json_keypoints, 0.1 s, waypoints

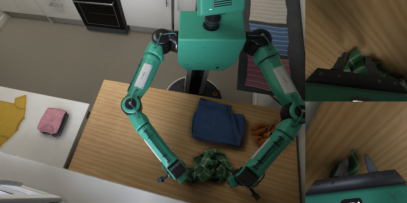R 729 -136 826, 1 0 -100, -72 -70 0, 48. L 735 173 827, 0 1 -100, 44 -90 -1, 56. Base. Camera 837 -146 1984, -42 -13 -90, -10 99 -9
{"right": {"points": [728.7, -136.2, 945.5, 753.8, -112.6, 825.7, 705.2, -159.8, 825.4]}, "left": {"points": [734.6, 172.1, 946.7, 751.2, 138.7, 826.4, 717.8, 207.1, 826.9]}, "base": [0.0, 0.0, 0.000]}

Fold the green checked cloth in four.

{"right": {"points": [731.4, -137.1, 924.3, 756.0, -113.0, 804.4, 707.3, -160.1, 804.1]}, "left": {"points": [736.0, 172.3, 925.3, 753.9, 138.7, 805.4, 719.4, 206.4, 805.3]}, "base": [0.6, 0.4, -0.001]}
